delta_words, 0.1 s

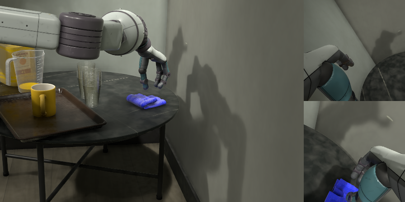R 20 527 1667, -2 100 -2, 79 3 61, 37, tips 21 29 153, 30 86 154, 6 87 154. L -423 145 1779, 10 99 10, -71 14 -69, 119, tips 21 14 152, 30 -130 154, 6 -130 154. Camera 1001, 1 34 94, 100 -4 0

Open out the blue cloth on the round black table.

R up 2 tipaway 1 tipright 1 open 1t500500500i500501500m500500500 L right 0
